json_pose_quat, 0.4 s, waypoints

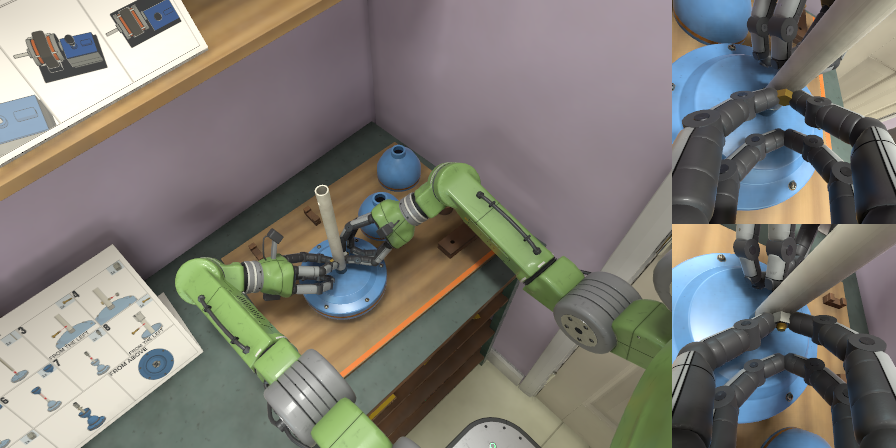R 564 -30 966, 40 71 -58, 84 -4 54, 7, tips 19 -13 146, 18 11 145, -18 5 144, -18 -5 144. L 557 33 963, -30 -82 -49, -88 3 48, 6, tips 17 11 146, 18 -11 146, -18 -4 145, -18 5 144. Base. Camera 130 231 1786, 50 -28 -82, -63 -77 -12
{"right": {"position": [0.564, -0.030, 0.966], "rotation": [0.075, -0.558, -0.690, -0.454], "gripper": 0.007, "thumb": [0.019, -0.013, 0.146], "index": [0.018, 0.011, 0.145], "middle": [-0.018, 0.005, 0.144], "ring": [-0.018, -0.005, 0.144]}, "left": {"position": [0.557, 0.033, 0.963], "rotation": [0.479, 0.678, -0.536, 0.156], "gripper": 0.006, "thumb": [0.017, 0.011, 0.146], "index": [0.018, -0.011, 0.146], "middle": [-0.018, -0.004, 0.145], "ring": [-0.018, 0.005, 0.144]}, "base": [0.000, 0.000, 0.000]}

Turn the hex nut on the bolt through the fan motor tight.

{"right": {"position": [0.562, -0.030, 0.965], "rotation": [0.185, -0.621, -0.667, -0.369], "gripper": 0.000, "thumb": [0.019, 0.003, 0.139], "index": [0.018, -0.010, 0.135], "middle": [-0.018, -0.011, 0.135], "ring": [-0.018, 0.011, 0.135]}, "left": {"position": [0.559, 0.033, 0.960], "rotation": [0.407, 0.650, -0.594, 0.244], "gripper": 0.000, "thumb": [0.017, -0.017, 0.129], "index": [0.020, 0.030, 0.116], "middle": [-0.018, 0.032, 0.117], "ring": [-0.018, -0.031, 0.117]}}
